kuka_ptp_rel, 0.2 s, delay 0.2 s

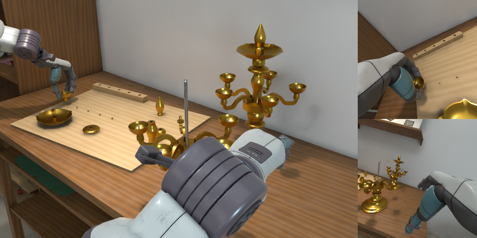R joints 28 44 34 112 85 -79 -9, 603 -497 277, 29 43 -86, 88 23 41, 119, tips 21 -14 152, 30 130 154, 6 130 155. L joints 101 90 -98 108 42 -52 75, 616 636 68, 4 2 -100, -82 -57 -4, 42, tips 22 -26 153, 33 -87 154, 9 -88 155. Torso joints 469. Base. Camera 236 -939 664, 44 79 -42, 86 -50 -3

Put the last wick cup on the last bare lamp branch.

R: PTP_REL {A1 -0.06, A2 -0.02, A3 0.11, A4 0.04, A5 0.05, A6 -0.03, A7 -0.02}
L: PTP_REL {A1 0.01, A2 0.10, A3 0.02, A4 0.14, A5 -0.04, A6 -0.03, A7 0.03}
L: GRIP(26.5)
